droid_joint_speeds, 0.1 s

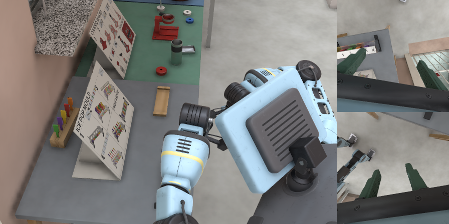R joints -36 120 83 123 106 -95 11, 416 -268 193, 1 0 -100, 79 -62 1, 54. L joints 156 22 -86 93 -56 104 -103, 426 71 364, 0 0 -100, 0 100 0, 110. Torso joints 345. Base. Camera 130 800 1316, 33 -65 -68, -88 -47 2

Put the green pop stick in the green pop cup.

[0.00, 0.00, 0.00, 0.00, 0.00, 0.00, 0.00, 0.51, 0.00, 0.00, 0.00, 0.00, 0.00, 0.00, 0.00, 0.00, 0.000, 0.034, 0.180, -0.46]
